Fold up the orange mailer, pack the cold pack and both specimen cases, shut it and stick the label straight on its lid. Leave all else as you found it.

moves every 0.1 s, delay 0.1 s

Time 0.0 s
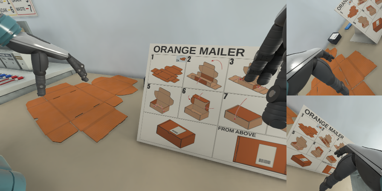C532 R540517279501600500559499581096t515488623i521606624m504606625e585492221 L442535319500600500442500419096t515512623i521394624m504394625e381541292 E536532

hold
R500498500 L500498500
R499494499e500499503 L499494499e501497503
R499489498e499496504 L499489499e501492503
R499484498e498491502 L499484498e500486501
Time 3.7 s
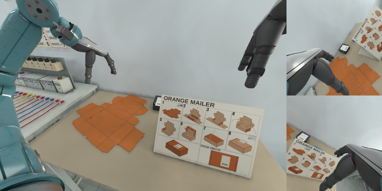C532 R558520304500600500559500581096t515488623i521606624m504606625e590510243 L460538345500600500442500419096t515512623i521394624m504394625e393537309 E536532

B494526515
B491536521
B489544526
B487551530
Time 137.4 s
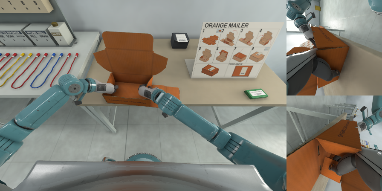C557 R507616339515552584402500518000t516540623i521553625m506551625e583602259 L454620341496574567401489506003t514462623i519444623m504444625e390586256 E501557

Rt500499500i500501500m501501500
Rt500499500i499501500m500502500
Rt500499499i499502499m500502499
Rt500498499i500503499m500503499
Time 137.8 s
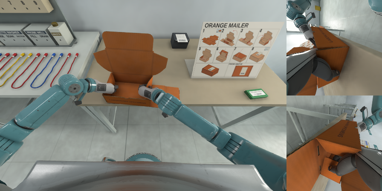C557 R507616339515552584402500518002t516537624i521555626m507553625e583602259 L455620341496574567401489506003t514462623i519444623m504444625e390586256 E501557

Rt500491500i500511499m500510500
Rt499484500i500515500m500513500
Rt499477500i500517501m498517501
Rt500474499i500517501m499516501
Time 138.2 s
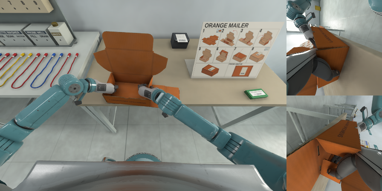C557 R507616339515552584402500518032t515521624i521570625m507567625e583602259 L455620341496574567401489506003t514462623i519444623m504444625e390586257 E501557

Rt500472498i500517501m498520501
Rt501472496i500517500m498520500
R500501501t502473495i500517499m498519499
Rt502477494i500516500m499518500
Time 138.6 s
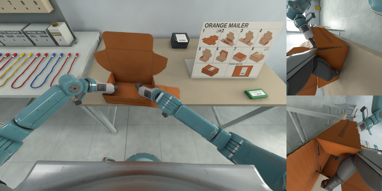C557 R507616339515552584402500518091t516486621i521592626m504592625e583602259 L455620341496574567401489506003t514462623i519444623m504444625e390586256 E501557

Rt502485495m500514500
Rt500493497i500507499m500508500
Rt498497498
Rt498501500
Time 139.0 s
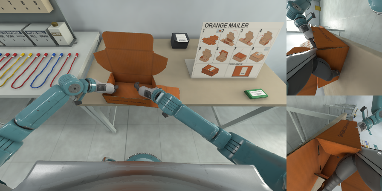C557 R507616339515552584402500518096t517474617i521604625m504605625e583602259 L455620341496574567401489506003t514462623i519444623m504444625e390586256 E501557

Rt498504502
Rt499507503
R499498500500501503500t499508503
R498495500496504509500t499508503
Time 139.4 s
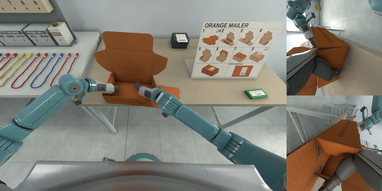C557 R507615339515553584402498518096t515481620i521604624m504605625e583603258 L455620341496574567401489507003t514462623i519444623m504444625e390586256 E501557

R498491500493507514500t499507502
R499489500491508515500t500506502
R500488500490508514500t500506502
R500488501490508514500t500501501
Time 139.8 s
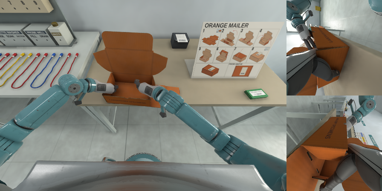C557 R507611338511565575406481530096t515489623i521605624m504605625e580604257 L455620341497574567401490507003t514462623i519444623m504444625e390586256 E501557

R502489501490509514500
R504489500490508514500t500499500
R507491499491508514500
R508491499491508514500
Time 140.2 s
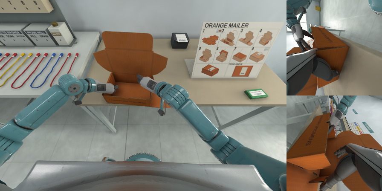C557 R508607337504577564417467544096t515488623i521605624m504605625e578606255 L455620341497574567401490507003t514462623i519444623m504444625e390586256 E501557

R507491500490508514500
R508492500490508514500
R508492499490508514500
R508492499491508515500
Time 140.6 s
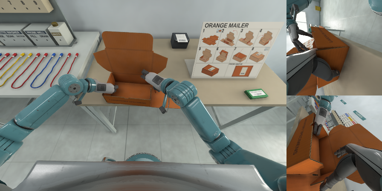C557 R511603336493585552431459559096t515488623i521605624m504605625e576607253 L455620341497574567401490507003t514462623i519444623m504444625e390586256 E501557

R508492500491508515500
R509493500490508514500
R509495499490508514500e501501497
R510498498490508514500e509500496
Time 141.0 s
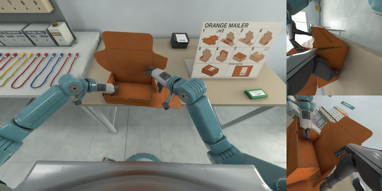C557 R515600335479589541448454573096t515488623i521605624m504605625e575608251 L455620341497574567401490507003t514462623i519444623m504444625e390586256 E501557

R512500498490508514500e507500493
R512500498491508514500
R512500498491508514500
R512500498490508514500
